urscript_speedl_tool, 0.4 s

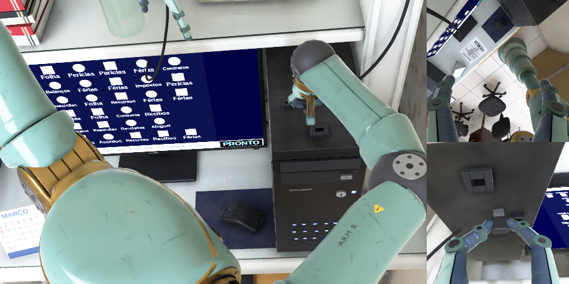R 84 750 648, 1 94 34, -100 0 2, 10, tips 0 -9 96, 0 12 97. L -132 527 640, 0 100 0, 70 0 -72, 83, tips 0 50 96, 0 -49 97. Camera 2007, -9 79 61, 99 11 0

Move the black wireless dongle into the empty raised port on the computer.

speedl(in_tool([0.066, -0.042, 0.003, 0.00, 0.00, 0.00]), a=5) # right
rq_move(255) # right
set_thumb([0.000, 0.000, 0.000]) # right
set_index([0.000, 0.000, 0.000]) # right
speedl(in_tool([0.000, -0.001, 0.000, 0.00, 0.00, 0.00]), a=5) # left
rq_move(0) # left
set_thumb([0.000, 0.000, 0.000]) # left
set_index([0.000, 0.000, 0.000]) # left
